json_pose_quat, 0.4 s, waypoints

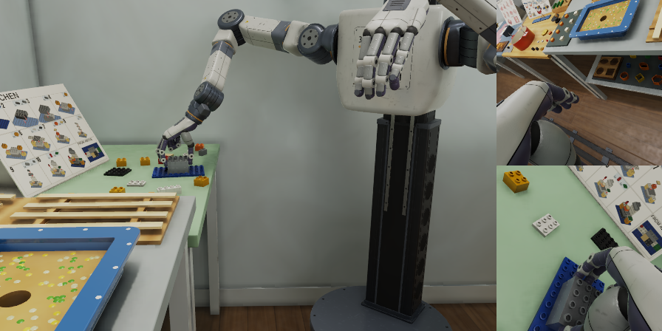R 378 -529 803, 1 1 -100, 73 -69 0, 57, tips 14 8 124, 23 80 125, 5 80 124, -10 43 56, -22 42 51. L 592 200 1086, 0 0 -100, -100 0 0, 96, tips 15 12 123, 21 -106 124, 4 -106 125, -13 -107 122, -28 -104 102. Base. Camera 1261 486 1150, -74 -61 -26, -63 77 -1
{"right": {"position": [0.378, -0.529, 0.803], "rotation": [0.000, -0.919, -0.395, -0.006], "gripper": 0.057, "thumb": [0.014, 0.008, 0.124], "index": [0.023, 0.080, 0.125], "middle": [0.005, 0.080, 0.124], "ring": [-0.010, 0.043, 0.056], "little": [-0.022, 0.042, 0.051]}, "left": {"position": [0.592, 0.200, 1.086], "rotation": [0.001, 0.707, -0.707, 0.001], "gripper": 0.096, "thumb": [0.015, 0.012, 0.123], "index": [0.021, -0.106, 0.124], "middle": [0.004, -0.106, 0.125], "ring": [-0.013, -0.107, 0.122], "little": [-0.028, -0.104, 0.102]}, "base": [0.000, 0.000, 0.000]}

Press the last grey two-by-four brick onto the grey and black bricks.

{"right": {"position": [0.383, -0.534, 0.799], "rotation": [0.003, -0.919, -0.395, -0.005], "gripper": 0.042, "thumb": [0.017, 0.041, 0.119], "index": [0.022, 0.066, 0.123], "middle": [0.005, 0.067, 0.122], "little": [-0.021, 0.041, 0.051]}, "left": {"position": [0.592, 0.199, 1.085], "rotation": [0.001, 0.707, -0.707, 0.000]}}
